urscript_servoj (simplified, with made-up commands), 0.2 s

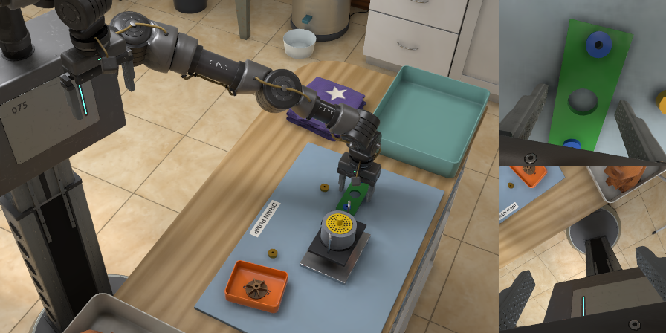R joints 159 -2 -99 96 -63 67 -161, 315 37 1473, 0 0 -100, 0 -100 0, 110. L joints 65 43 -113 17 -57 29 5, 496 664 869, 0 0 -100, -95 -31 0, 74. Torso joints 891. Base. Camera 1213 -418 2281, -51 47 -72, 69 73 -1
right: servoj([2.7691, -0.0328, -1.7319, 1.6693, -1.1008, 1.1629, -2.8085])
right: rq_move(0)
left: servoj([1.1368, 0.7484, -1.9637, 0.3054, -0.9927, 0.5121, 0.0912])
left: rq_move(84)
set_torso([0.891])
set_base([0.000, 0.000, 0.0000])

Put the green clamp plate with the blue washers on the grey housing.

right: servoj([2.7692, -0.0333, -1.7311, 1.6693, -1.1008, 1.1629, -2.8077])
left: servoj([1.1293, 0.7376, -2.0062, 0.2921, -0.9625, 0.5497, 0.1206])
